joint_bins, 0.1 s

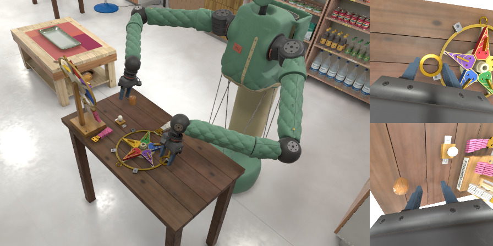R joints 78 63 -89 115 -115 75 -49, 743 -352 107, 29 -5 -96, 93 26 27, 47. L joints 60 37 -65 100 -128 86 49, 854 140 77, 33 -4 -94, -11 -99 0, 57. Torso joints 683. Base. Camera 1505 829 1159, -55 -50 -66, -72 69 8

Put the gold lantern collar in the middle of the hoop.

128 128 128 128 128 128 128 109 129 121 126 126 127 128 127 122 128 128 128 128
